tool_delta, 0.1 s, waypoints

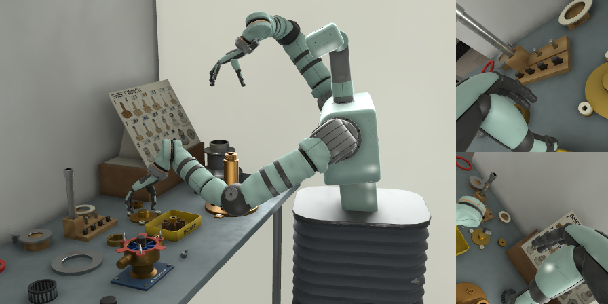R -4 225 1681, 0 100 0, -98 0 20, 81, tips 13 -10 103, 18 89 104, 3 90 105. L -275 593 1550, 0 100 -1, 97 0 24, 52, tips 13 -7 104, 18 -71 105, 3 -72 105. Base. Camera 667, 0 26 97, 100 1 0

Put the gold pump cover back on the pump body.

R501501500500500500500 L549504514500501501501t500499500i500500500m500500500 B500500500
